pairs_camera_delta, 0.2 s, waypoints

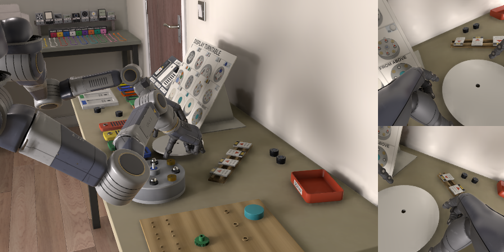R -10 80 1354, -7 76 65, 96 -11 24, 70, tips 15 -12 123, 15 103 125, 6 44 74, -10 40 66, -22 39 60. L -56 21 1507, 11 99 3, -96 11 -24, 72, tips 15 12 123, 15 -105 124, 6 -44 74, -10 -40 66, -22 -39 60. Base. Camera 596, -2 -93 -36

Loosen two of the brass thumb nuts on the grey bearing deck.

R: position x=+0 y=-10 z=-4 grip=+1 thumb thumb_x=+1 thumb_y=+0 thumb_z=+0 index index_x=+0 index_y=+2 index_z=-1 middle middle_x=+0 middle_y=+0 middle_z=+0 ring ring_x=+0 ring_y=+0 ring_z=+0 little little_x=+0 little_y=-1 little_z=+1 | L: position x=+0 y=-10 z=-5 grip=-1 thumb thumb_x=+1 thumb_y=-1 thumb_z=+0 index index_x=+0 index_y=+0 index_z=+0 middle middle_x=+0 middle_y=+0 middle_z=+0 ring ring_x=+0 ring_y=+0 ring_z=+0 little little_x=+0 little_y=+0 little_z=+0 | base forward=+0 left=+0 turn_left=+0.0
